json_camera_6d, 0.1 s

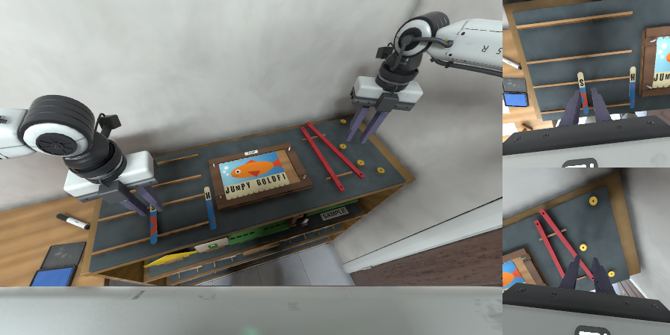R 309 -90 552, 0 58 81, 98 17 -13, 30. L -242 96 453, 0 58 82, 95 -26 18, 26. Base. Head 0 54. Camera 484, 0 -58 -81
{"right": {"position": [0.309, -0.090, 0.552], "rotation": [0.215, -0.793, 0.570, 0.977, 0.171, -0.129], "gripper": 0.030}, "left": {"position": [-0.242, 0.096, 0.453], "rotation": [-0.313, -0.776, 0.548, 0.950, -0.258, 0.177], "gripper": 0.026}, "base": [0.000, 0.000, 0.000], "head": [-0.001, 0.948]}

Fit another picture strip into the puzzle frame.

{"right": {"position": [0.309, -0.090, 0.553], "rotation": [0.215, -0.793, 0.570, 0.977, 0.171, -0.130], "gripper": 0.030}, "left": {"position": [-0.251, 0.102, 0.456], "rotation": [-0.313, -0.775, 0.549, 0.950, -0.253, 0.183], "gripper": 0.026}, "base": [0.000, 0.000, 0.000], "head": [-0.003, 0.946]}
